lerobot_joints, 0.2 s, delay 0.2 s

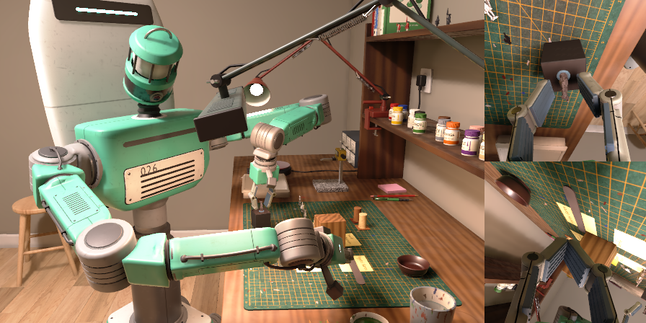R joints 76 18 105 64 -60 -53 96, 644 31 73, 5 86 -51, -91 -17 -39, 0. L joints 106 40 82 131 110 89 -119, 307 184 78, -18 9 -98, -47 -88 0, 28. Torso joints 148. Base. Camera 963 -717 512, -61 75 -26, 78 62 -2
{"right_j1.pos": 76.2, "right_j2.pos": 17.6, "right_j3.pos": 105.2, "right_j4.pos": 64.4, "right_j5.pos": -60.3, "right_j6.pos": -52.8, "right_j7.pos": 96.3, "right_grip.pos": 0, "left_j1.pos": 105.6, "left_j2.pos": 39.9, "left_j3.pos": 81.6, "left_j4.pos": 131.2, "left_j5.pos": 110.2, "left_j6.pos": 88.8, "left_j7.pos": -118.6, "left_grip.pos": 24, "t1.pos": 147.7, "forward.pos": 0.0, "left.pos": 0.0, "turn_left.pos": 0.0}

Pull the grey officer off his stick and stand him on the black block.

{"right_j1.pos": 76.2, "right_j2.pos": 17.6, "right_j3.pos": 105.2, "right_j4.pos": 64.4, "right_j5.pos": -60.3, "right_j6.pos": -52.8, "right_j7.pos": 96.3, "right_grip.pos": 0, "left_j1.pos": 108.0, "left_j2.pos": 40.0, "left_j3.pos": 83.3, "left_j4.pos": 130.3, "left_j5.pos": 113.6, "left_j6.pos": 90.5, "left_j7.pos": -119.3, "left_grip.pos": 24, "t1.pos": 147.8, "forward.pos": -0.1, "left.pos": -0.2, "turn_left.pos": 0.0}
